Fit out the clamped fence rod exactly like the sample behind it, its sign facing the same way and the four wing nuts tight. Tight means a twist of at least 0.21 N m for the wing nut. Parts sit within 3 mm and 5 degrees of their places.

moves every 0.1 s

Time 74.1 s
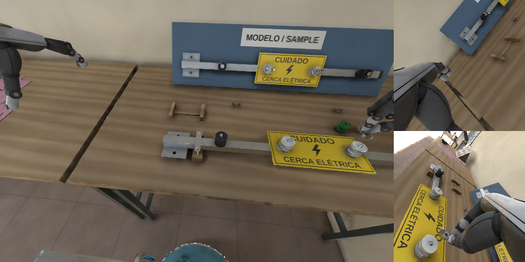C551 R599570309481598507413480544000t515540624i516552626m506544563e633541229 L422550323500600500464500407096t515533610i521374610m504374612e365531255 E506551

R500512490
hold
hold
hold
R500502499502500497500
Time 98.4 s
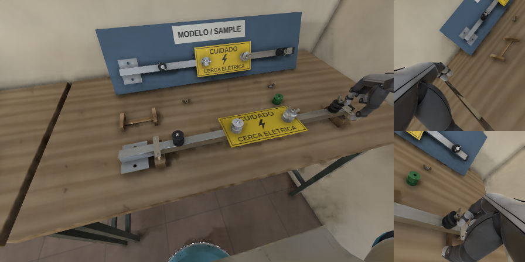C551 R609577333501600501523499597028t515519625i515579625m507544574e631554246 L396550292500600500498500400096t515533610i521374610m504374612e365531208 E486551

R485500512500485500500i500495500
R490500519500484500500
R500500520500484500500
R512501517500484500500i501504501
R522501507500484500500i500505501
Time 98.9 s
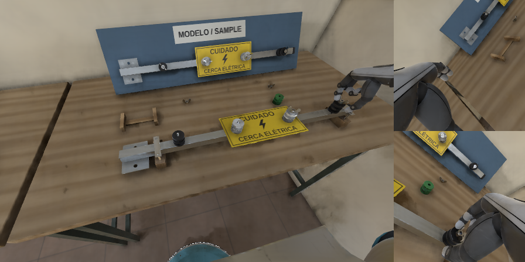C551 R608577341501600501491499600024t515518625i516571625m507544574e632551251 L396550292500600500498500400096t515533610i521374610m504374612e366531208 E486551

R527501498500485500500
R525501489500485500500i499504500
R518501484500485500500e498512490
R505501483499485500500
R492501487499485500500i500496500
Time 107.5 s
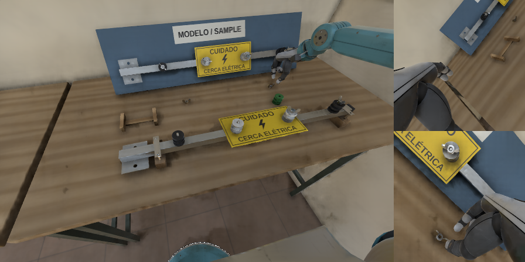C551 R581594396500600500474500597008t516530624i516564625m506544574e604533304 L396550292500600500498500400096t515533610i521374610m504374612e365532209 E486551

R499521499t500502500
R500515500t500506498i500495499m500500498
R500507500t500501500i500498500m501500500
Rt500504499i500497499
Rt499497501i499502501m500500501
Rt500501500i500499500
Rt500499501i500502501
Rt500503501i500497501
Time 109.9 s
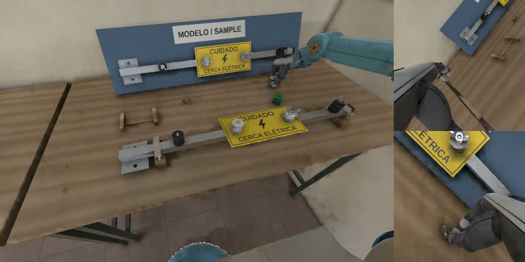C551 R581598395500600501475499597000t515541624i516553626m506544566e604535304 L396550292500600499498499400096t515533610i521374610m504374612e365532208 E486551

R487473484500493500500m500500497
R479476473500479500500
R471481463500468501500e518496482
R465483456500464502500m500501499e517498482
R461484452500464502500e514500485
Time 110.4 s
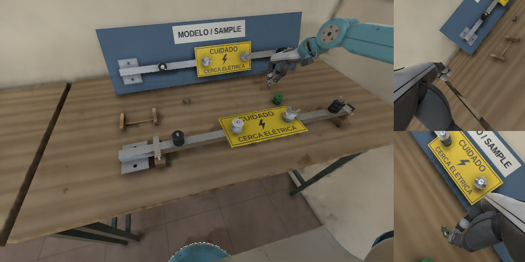C551 R569586380499600501441498581000t515541624i516553626m506544564e612531296 L396550292500600500498500400096t515533610i521374610m504374612e365532208 E486551

R461484450500464502500e510500489
R461485450500464502500
R460484451499463502500
R460485451498463501500
R460485451498463501500
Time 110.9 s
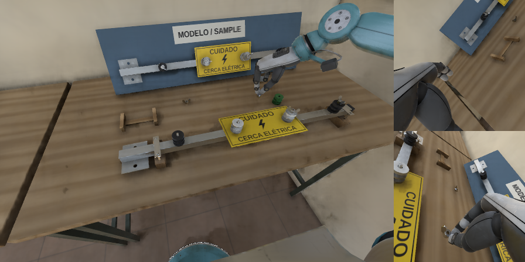C551 R548578355497600500404497528000t515541624i516553626m506545563e615531293 L396550292500600500498500400096t515533610i521374610m504374612e365532209 E486551

R461485451498464502500e490495511
R460485451498464502500e486493514
R464487456499466502500e483492516
R470492464499469502500
R479500474498478501500
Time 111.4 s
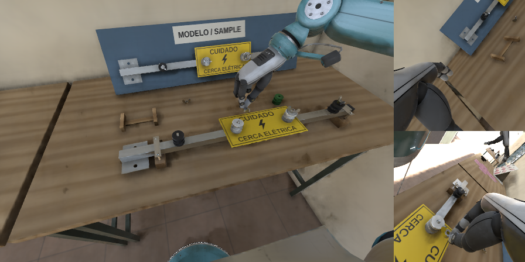C551 R530571332495600497405495468000t515541624i516553626m506545563e608528300 L396550292500600500498500400096t515533610i521374610m504374612e365532209 E486551

R486509483
R492510491499497500500
R497506496
hold
hold
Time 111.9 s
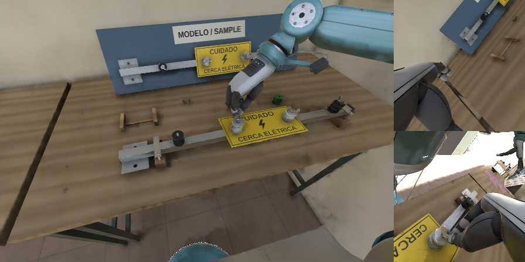C551 R526574327496600495409494459000t515541624i516553626m506545563e606529302 L396550292500600500498500400096t515533610i521374610m504374612e365532209 E486551

hold
R501500500499500502500
R501501499499500504500
R501502499
R501503499
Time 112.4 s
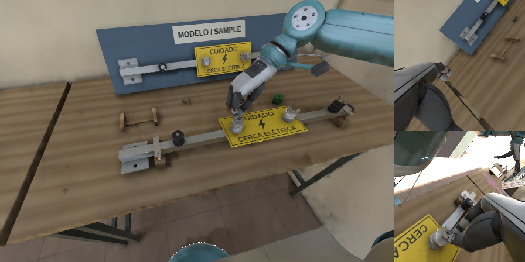C551 R526575326492600494409490459000t515541624i516553626m506545563e607530301 L396550292500600500498500400096t515533610i521374610m504374612e365532209 E486551

R500504500
R500504501500502500500
R501502501500509500500
R502501500500516500500
R502501501500519500500t503514495
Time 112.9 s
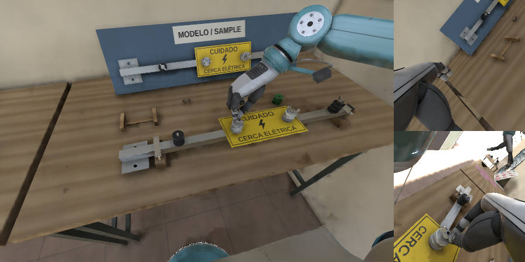C551 R526576327491600495404490474000t515541624i516553626m506545563e610531299 L396550292500600500498500400096t515533610i521374610m504374612e366532209 E486551

R503501501500520500500
R503501501500521500500
R503501500500521500500
R503501500500521500500e513498485
R502501500500519500500
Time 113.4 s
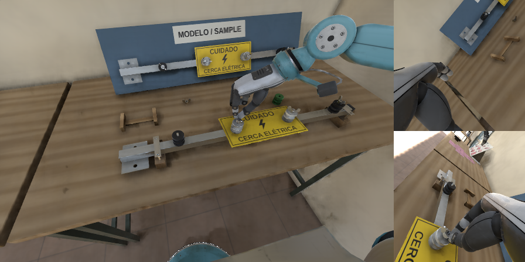C551 R527575327490600499401490510000t515541624i516553626m506545563e617530291 L396550292500600499498499400096t515533610i521374610m504374612e366531208 E486551

R501499500500512500500
R501497500500505500500
R501497500
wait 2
R500499500t502507498i501493498
R500500500t500499500i500499500
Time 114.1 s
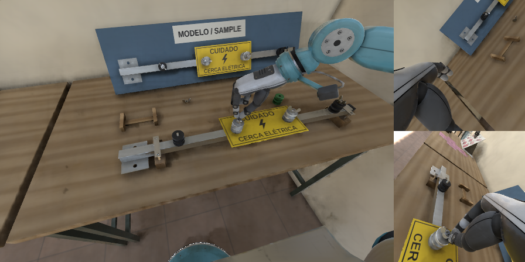C551 R528575327490600499402490518000t515541624i516554626m506545563e618530289 L396550292500600500498500400096t515533610i521374610m504374612e365531208 E486551

R501501500i500501500
R503501499t500499500i500501500
R504502498t500498500i500502500
R504502498t500497500i500502499
R505502498t500491500i499507498m500498503
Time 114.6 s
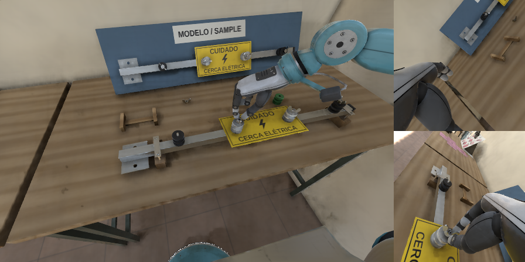C551 R529575326490599500402490518000t515538624i516559627m506545563e619531288 L396550292500600500498500400096t515533610i521374610m504374612e366532209 E486551

R505502498500500499500t500486500i499512497m500498505
R504501498500500495500t500483500i499518497m500499507
R504501499501500490500t500487500i500517497
R509500505501495492500t500492500i500507501m500501506
R517500509501491497500i500499502
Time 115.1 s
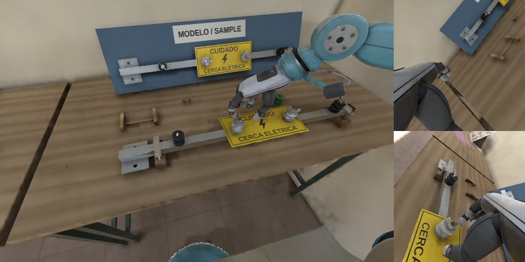C551 R533576327500600500401500513027t515520624i515579624m506543572e618530289 L396550292500600500498500400096t515533610i521374610m504374612e366531209 E486551

R521500504500489499500
R518501494500489499500i500495501
R507500485500488500500i501494500m500500501
R496500481500488500500i501494500
R486501484499488500500i502495500e492494510
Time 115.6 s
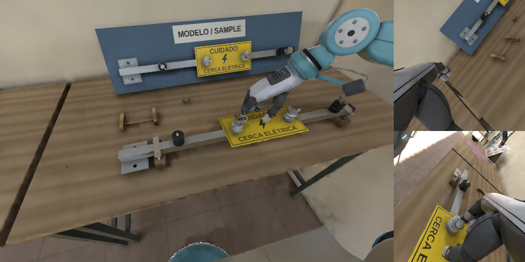C551 R537576322500600501400500493025t515518624i514573625m506544574e620531286 L396550292500600499498499400096t515533610i521374610m504374612e365532208 E486551

R480501490499488499500i502497500
R481501503500488500500
R485502516500488500500i500504501
R495501524500489500500i500505501
R505500527500489500500i499504500
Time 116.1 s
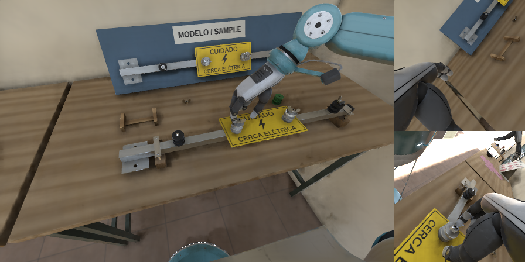C551 R531577327500600500404500472026t515519624i517576626m506544574e612529296 L396550292500600500498500400096t515533610i521374610m504374612e366532209 E486551

R513500522500489500500
R517500512501489500500
R515500497501489500500i499496499
R510500486500489499500
R501500480500489499500i500496500e501498499
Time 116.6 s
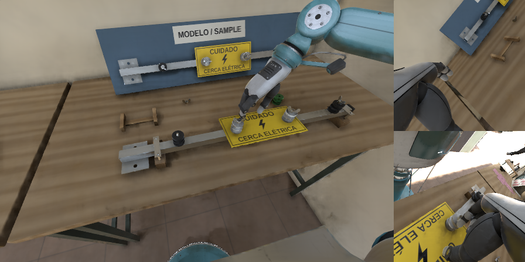C551 R537577328500600501412500453026t515518624i514576625m506544574e611530297 L396550292500600500498500400096t515533610i521374610m504374612e365532208 E486551

R491501480500488500500i501497500e496494503
R484501487499487500500e488497511
R480501498499488499500i501503501e480498518
R481502513500488499500i500505501e475498521
R487501524500488500500i500505501e472496521
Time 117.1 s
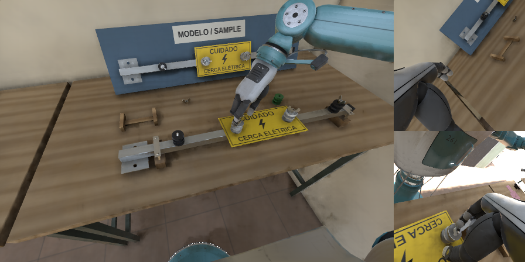C551 R530577327500600500424500435026t515519624i516575626m506544574e604528303 L396550292500600499498499400096t515533610i521374610m504374612e365532209 E486551

R496500527501489500500i499503500e477499516
R505500523501489500500e483500511
R513501511501489500500i499497500
R516501499500489500500i500495500
R513500487500489499500i500494500
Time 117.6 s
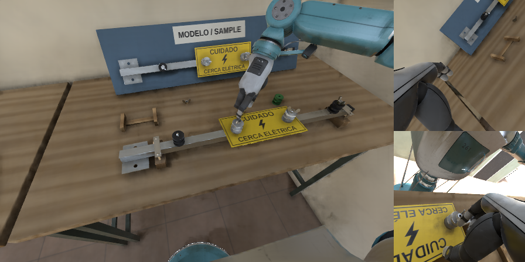C551 R534577333499600500439500421027t515518624i514578626m506544574e598529308 L396550292500600500498500400096t515533610i521374610m504374612e366532209 E486551

R506500480500489499500i501495499
R497501479500488499500i502496499
R487501484500488500500
R479502496500488500500i501503500
R476501508500488500500i500504501
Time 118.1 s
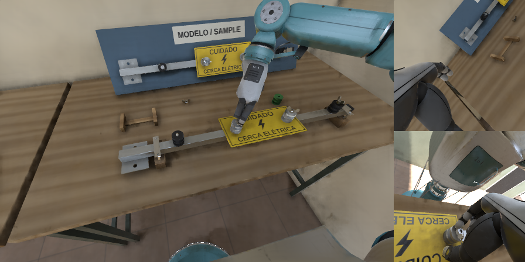C551 R529578327500600500457500410025t515518624i517573625m506544574e595529310 L396550292500600500498500400096t515533610i521374610m504374612e365532209 E486551

R481500519500488500500i499505501
R488500525500489500500e468497514
R499501521500489500500
R510500513501489500500i499495500
R517500500501489500500i500494500
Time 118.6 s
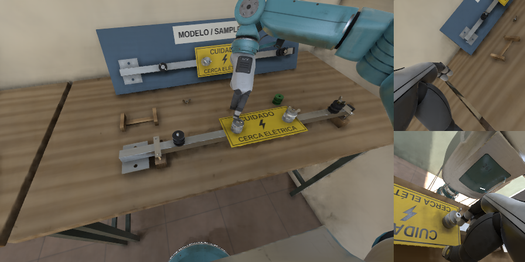C551 R528577335500600500477500403028t515519624i514579626m506544574e583529315 L396550292500600500498500400096t515533610i521374610m504374612e366532209 E486551

R517501490501489500500i500494499
R510501482500488500500i501495499
R502501480500488499500
R490502484500488499500i501501501
R479501491500488500500i500503501e480496507
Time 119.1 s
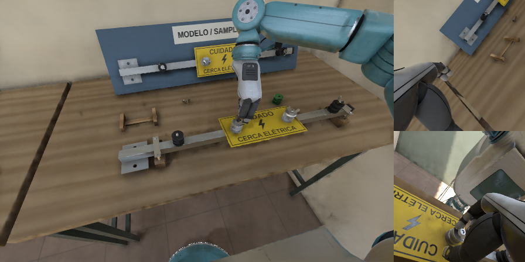C551 R529577328500600500497500400023t515518624i516570625m506544574e585529314 L396550292500600500498500400096t515533610i521374610m504374612e365532209 E486551

R474501503500488500500i500504501
R474501513500489501500i499505500
R482502519500489501500
R495502519501489500500e479495504
R509501513501489500500i499494500e493490500
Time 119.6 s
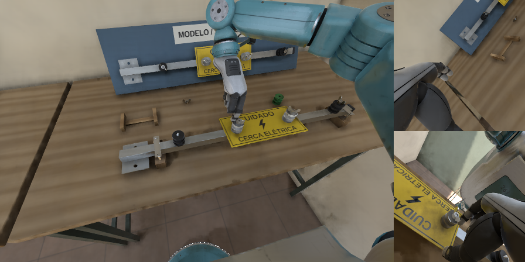C551 R523577334500600499519499402029t515519624i515581625m506544574e571527318 L396550292500600500498500400096t515533610i521374610m504374612e366532209 E486551

R516500506501490500500i500492500e504487497
R510499504501493500500i501492500e501489498
R502498504i502493500e496491499
R499498503
R499499501i501499500
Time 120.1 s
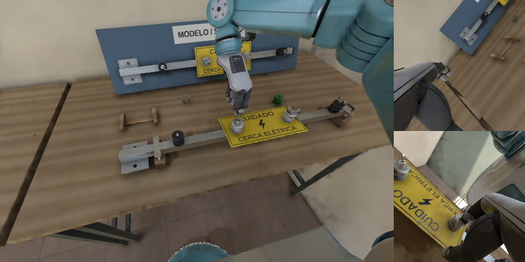C551 R525577336500600500526500404024t515518624i515572625m506544574e570523318 L396550292500600499498499400096t515533610i521374610m504374612e365532208 E486551

Ri500502500
Ri500503500
hold
R500496499t500506500i499494500
R500489496t500511500i500488500
R502487487t500509500i500491500
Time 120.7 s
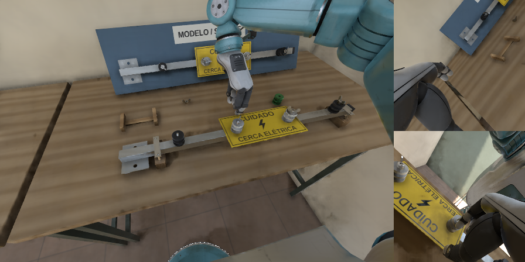C551 R525575335500600500526500404018t515523625i515569626m506544574e570522317 L396550292500600500498500400096t515533610i521374610m504374612e365532208 E486551

R504491475500498500500t501506499i501496499m500500499
R506497472500497500500t500501500i500498500m499500500
R505503478500496500500i500499500e513497496
R502508487t500504499i500494499m500500499e506498498
R500512495499499500500t500501500i500498500m501500500
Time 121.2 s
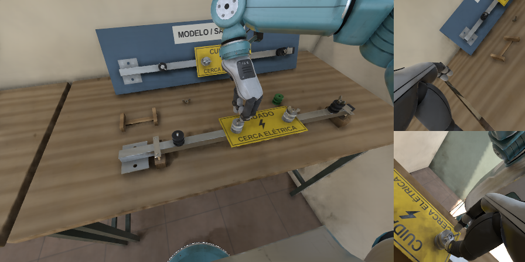C551 R527574324500600501531501405009t515529624i516563625m506544574e577520315 L396550292500600499498500400096t515533610i521374610m504374612e365532209 E486551

R500511499499507500500t500502500i500498500
R500506500500519500500t501506499i501495499m500500499
R500502500500529500500t500499500i500499500m499500500
R500500500500532500500t500504499i500495499m499500499e521502493
R500500501500533501500t500499501i499503501m500500501
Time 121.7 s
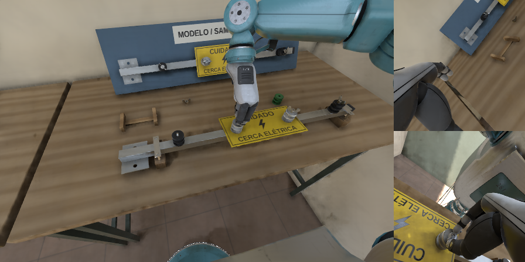C551 R527577324501600501496501400005t514531624i516560625m506544573e584522314 L396550292500600500498500400096t515533610i521374610m504374612e365532209 E486551

R500500501500533501500e525499489
R500500501500533501500i499503500
R499501501500533500500
R499501501500533500500t503500500e526500485
R499500501500533501500
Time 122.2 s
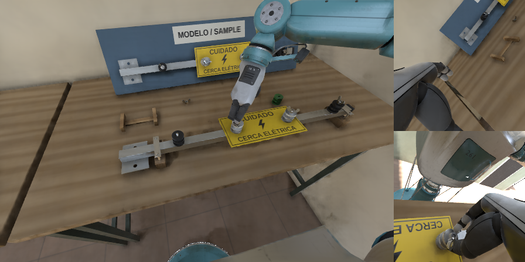C551 R527577324501600500440501420007t513531624i516562625m506544574e596523308 L396550292500600500498500400096t515533610i521374610m504374612e365532209 E486551

R499500501500531501500t504500500
R499500501500528501500t505501500
R499500502500526501500t506501500e518498486
R499500502501526500500t507502500i498502500
R499500502501526500500i498502501
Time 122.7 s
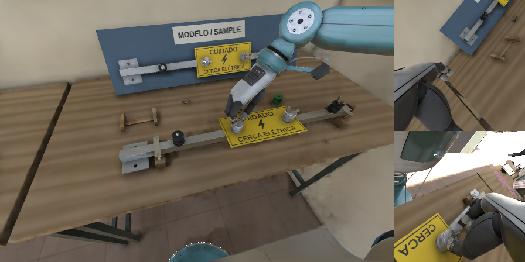C551 R527577324501600500409500458008t512530624i516562625m506544574e607523300 L396551292500600500498500400096t515533610i521374610m504374612e365532209 E486551

R499500502501526501500t508503500i497502501
R499500502500526501500t509503500
R499500503500526500500t510504500e511496487
R499501503501521500500t511505500i497503500
Rt513505499
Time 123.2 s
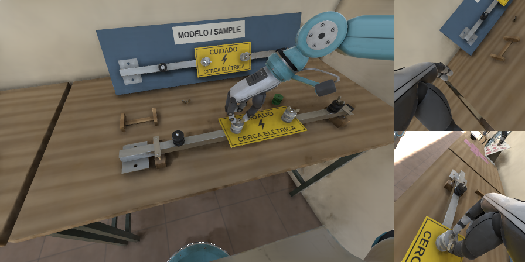C551 R527577324500600500400500500009t510529625i516561626m506544574e613522293 L396550292500600500498500400096t515533610i521374610m504374612e365532209 E486551

R500501503501504500500t514506499
Rt515507498i497504500
Rt516507498
R500500504500500500500t517506498i496507500
R500499504500494500500t518504498i496509500
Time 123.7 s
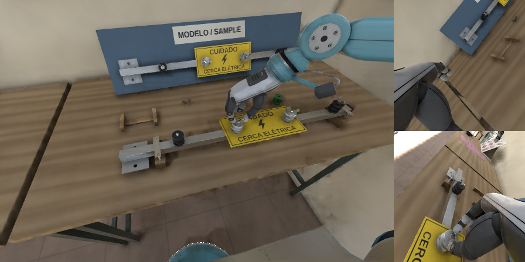C551 R527577324500600500400500501009t511529624i516562625m506544574e613522293 L396550292500600500498500400096t515533610i521374610m504374612e365532209 E486551

R499497504501488500500
R495488508t517504499i496508501
R491480513501501500500i496508501
R485485520500515500500t505506499i499502500e488485507
R480498526500527500500t491505499i501492498m500500499e485483508
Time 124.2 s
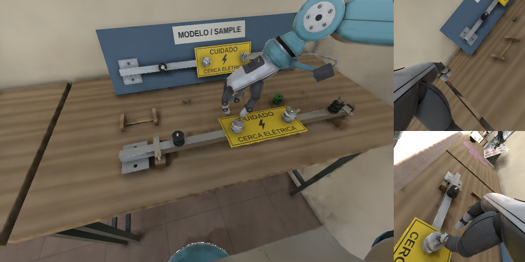C551 R524572329500600500400500499010t528532623i514571626m506544574e609519296 L396550292500600500498500400096t515533610i521374610m504374612e365532209 E486551

R476508533501534500500t489505499i502488498m500500497e479482512
R473513537501535500500t491496501i501499500m500499500e472484517
R471514539501535500500t496500500i501498500m500499500e464485521
R470515539501535500500t498494501i500503501m500500502e461492523
R470515539501535500500i499501501e457496523
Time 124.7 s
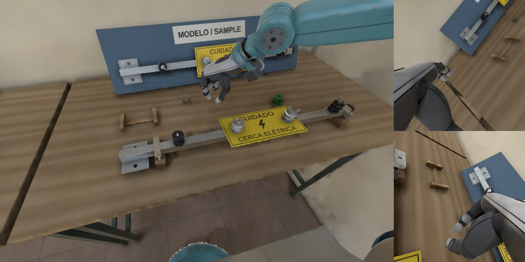C551 R510577347500600500418500557006t516532623i516564625m506543573e594511305 L396550292500600500498500400096t515533610i521374610m504374612e365532209 E486551

R470515539501535500500t499496501
R471515539501536500500
R472514537502535500500
R476514531502531500500
R481513525501526500500e456507509
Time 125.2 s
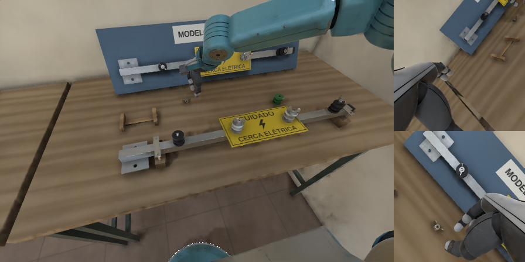C551 R495584366500600500466500594011t515528624i515565626m507544574e568512315 L396550292500600500498500400096t515533610i521374610m504374612e366531209 E486551

R488514517501516499500
R493515511
R497511505
R499504502
hold
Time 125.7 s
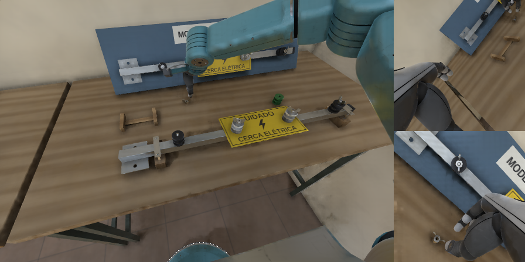C551 R492590371500600500479500598011t515528624i515565626m507544574e559516317 L396550292500600500498500400096t515533610i521374610m504374612e365532209 E486551

hold
R500510499500502500500t500503499i500496499
R499519498500504500500t500508498i501492498m500500499
R499522499t500503499i500497499m499500500
R499518500t501506499i501494499m500500499e500517504
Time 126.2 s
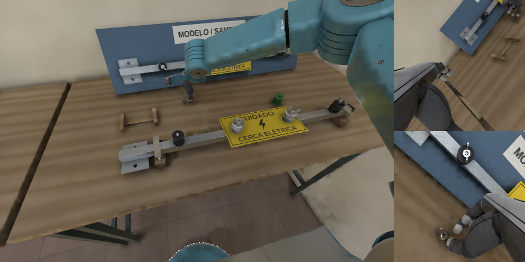C551 R491597371501600500483500599004t515533623i516560624m506544574e557519318 L396550292500600500498500400096t515533610i521374610m504374612e366532208 E486551

R500511500t501509498i501491497m500500497
Rt501511497i502489496
Rt499495502i499506502m500500501
Ri498510503
Rt499490503i498511503
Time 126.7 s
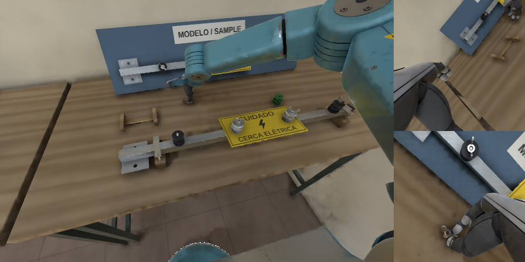C551 R491599371500600500483500598004t515533624i515561625m506544574e558522319 L396550292500600500498500400096t515533610i521374610m504374612e365532209 E486551

Rt500496501i499504501m500500501
Rt500507500i500495500
Ri501494500
Ri501493500
Rt500506500i501494500
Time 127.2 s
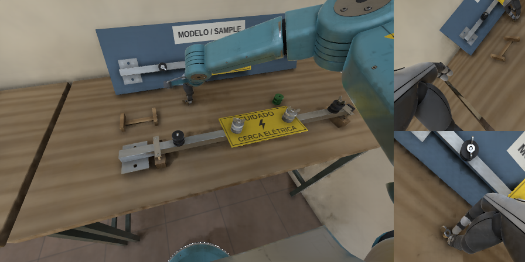C551 R491599371500600500483500599000t515538625i516557626m506544574e558522319 L396550292500600500498500400096t515533610i521374610m504374612e365532209 E486551

Rt500505500i501494500
Rt500501499
Rt501507497i501492497m500500499
Rt502512495i502487494m500500497
Rt502516494i503486493
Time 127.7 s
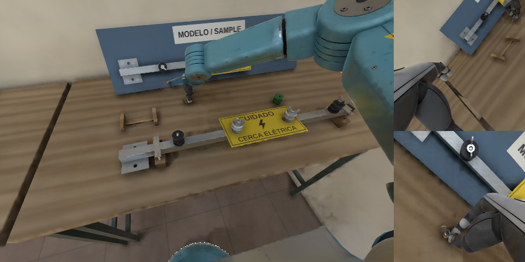C551 R491599371500600500483500599000t515540624i516553625m506544572e558522319 L396550292500600500498500400096t515533610i521374610m504374612e365532209 E486551

Rm500500497
Rt502514495i502487495m500500497
R500498499i500486495m500500497
R500486494m500500497
R499474487500499501500
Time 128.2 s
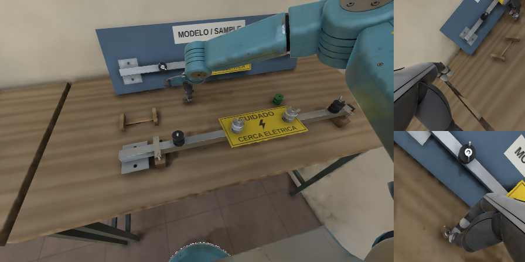C551 R491595369500600500483500598000t515541624i516554626m506544568e558521318 L396550292500600499498499400096t515533610i521374610m504374612e365532208 E486551

R498468468501491501500m500500497
R497469450501482502500e527474490 Le500500500
R497472440501479502500e529475488
R497474437501480502500m500501497e524479488
R496476437500480502500e522482488
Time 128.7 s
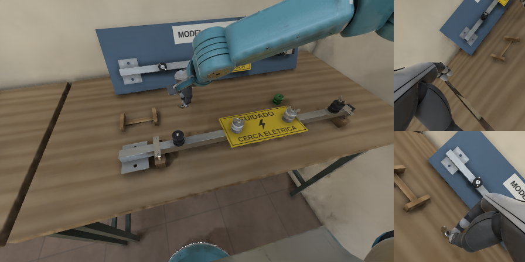C551 R490580342496600503454495589000t515541624i516553626m507544564e571509313 L396550292500600500498500400096t515533610i521374610m504374612e365532209 E486551

R496476437500480502500e519483488
R497481441500480502500e516487489
R497486449500481501500
R497497465499488501500
R497507480
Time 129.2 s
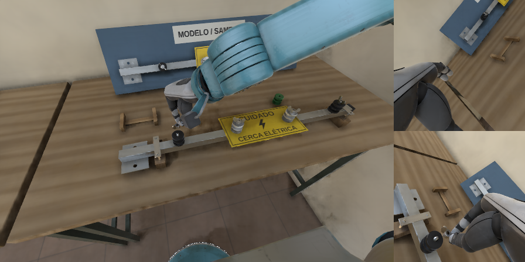C551 R488573318492600502431493572000t515541624i516553626m507545563e578503309 L396550292500600500498500400096t515533610i521374610m504374612e365532209 E486551

R498508492499499500500
hold
hold
R501501498503500500500
R502501496506500501500
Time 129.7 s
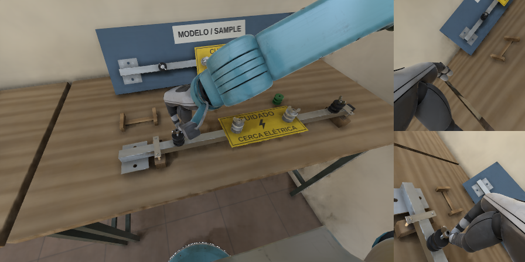C551 R488575316493600505431491572000t515541624i516553626m507545563e577504309 L396550292500600500498500400096t515533610i521374610m504374612e365532209 E486551

R501501497505500501500
R500501499
R500503499
R500504500
R500504500
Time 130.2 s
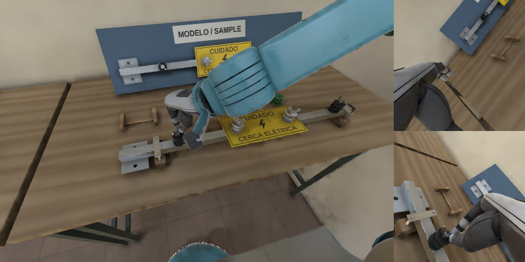C551 R488576315492599508431489571000t515541624i516553626m507545563e576505310 L396550292500600500498500400096t515533610i521374610m504374612e365532209 E486551

R500503500500501500500
R501502499500508500500
R501502499500516500500e483494502
R501502498500520500500
R501502498500521499500
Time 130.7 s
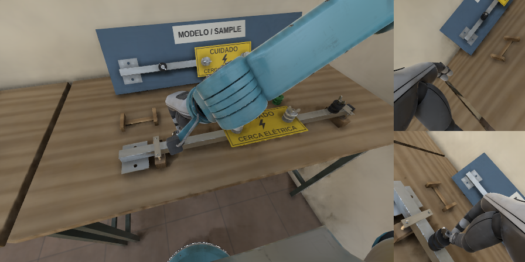C551 R488576315493599510448488585000t514542624i516554626m507545563e570504311 L396550292500600500498500400096t515533610i521374610m504374612e366532209 E486551

R501502498499521499500t504512496i503485494
R501502497499521500500
R501502497500521500500e472494499
R501501497500519499500
R500499498500513499500
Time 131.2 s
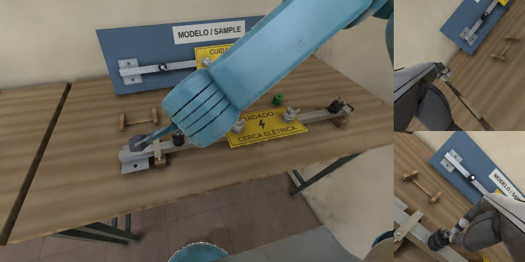C551 R489577315497599511481489597000t514542624i518554626m507545563e557501311 L396550292500600499498499400096t515533610i521374610m504374612e366532209 E486551

R500497498
hold
hold
hold
R500500499t502506498i500492497
R500501499t500499500i500499500
